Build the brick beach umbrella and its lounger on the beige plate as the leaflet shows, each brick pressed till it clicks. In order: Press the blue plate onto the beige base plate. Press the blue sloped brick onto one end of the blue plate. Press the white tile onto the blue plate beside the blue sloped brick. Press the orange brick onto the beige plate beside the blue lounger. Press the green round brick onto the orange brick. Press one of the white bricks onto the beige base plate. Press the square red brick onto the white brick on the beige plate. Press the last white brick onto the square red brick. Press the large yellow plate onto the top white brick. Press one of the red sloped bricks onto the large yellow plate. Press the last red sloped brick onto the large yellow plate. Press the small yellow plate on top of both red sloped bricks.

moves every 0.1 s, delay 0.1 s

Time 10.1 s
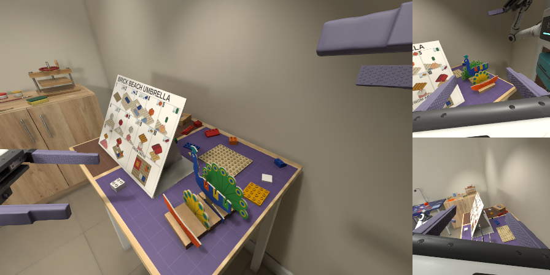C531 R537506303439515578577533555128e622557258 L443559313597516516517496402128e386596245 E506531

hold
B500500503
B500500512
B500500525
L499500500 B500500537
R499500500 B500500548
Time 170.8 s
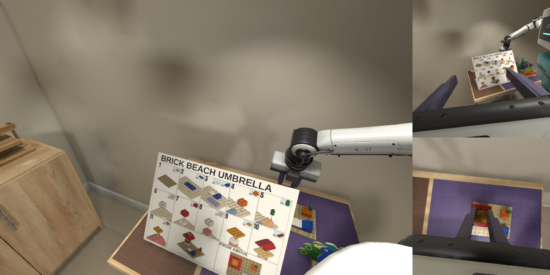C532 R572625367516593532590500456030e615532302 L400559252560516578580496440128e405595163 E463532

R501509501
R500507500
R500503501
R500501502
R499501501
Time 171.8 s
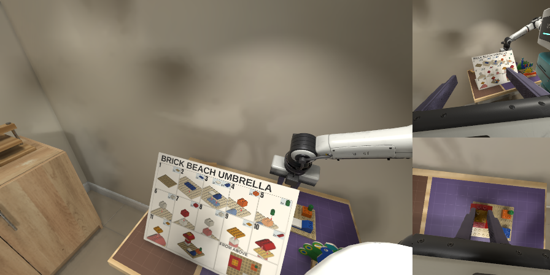C532 R572628367516593533590500457030e615532303 L400559252560516578580496440128e406595163 E463532

R501509500
R501510499
R501509499499500500500
R501508499
R501505499
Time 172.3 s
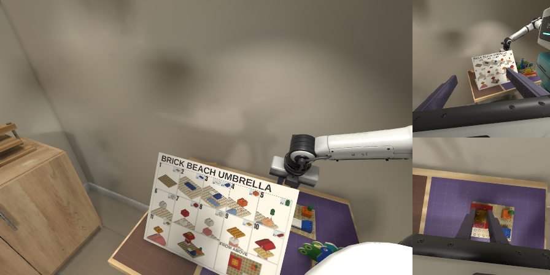C532 R572629368516593533590500457030e615533304 L400559253560516579580496440128e406595164 E463532

R501502500
R501501500
R501501500500500500500
hold
hold
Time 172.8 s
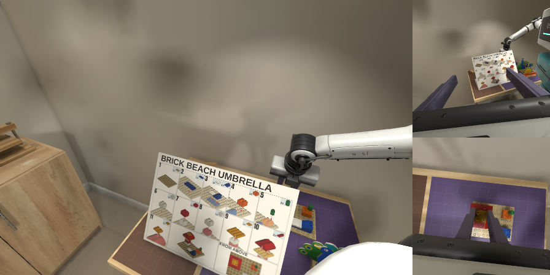C532 R572629367515593532590500457030e615533304 L400559252560516578580496440128e405595163 E463532

R501501500500500500529
hold
hold
hold
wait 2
R499498500
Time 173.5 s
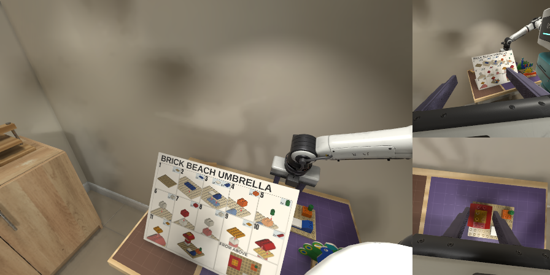C532 R572629367515593532590500457059e615532303 L400559252560516578580496440128e405595163 E463532

R499493500
R500486500
R501477499500498500500e505495491
R500471496499496500500
R501471489499492500500
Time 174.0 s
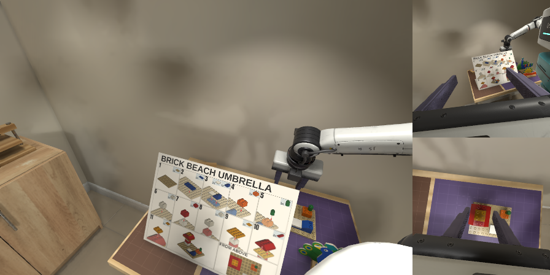C532 R572622367515593532591500458059e616531301 L400559252560516578580496440128e406595163 E463532

R502474483499487500500
R502478482499488501500
R502483485499491501500
R501489491499494500500
R500493496
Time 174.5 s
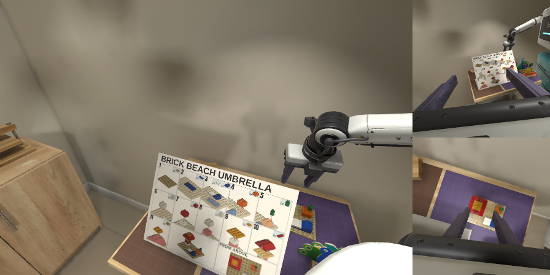C532 R573609359508594533597500476059e620522289 L400559252560516578580496440128e406595163 E463532

R500497498
hold
hold
hold
hold
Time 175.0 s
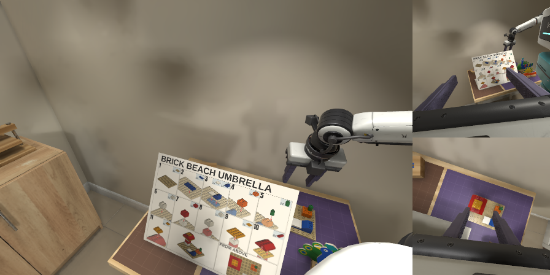C532 R573608358508594533597500477059e621521287 L400559252560516578580496440128e406595163 E463532

R500500500
hold
hold
hold
hold
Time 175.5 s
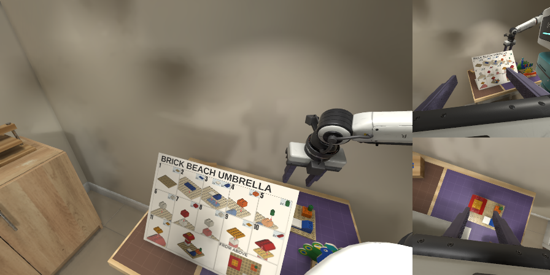C532 R573608358508594533597500477059e621521287 L400559252560516578580496440128e406595163 E463532

done
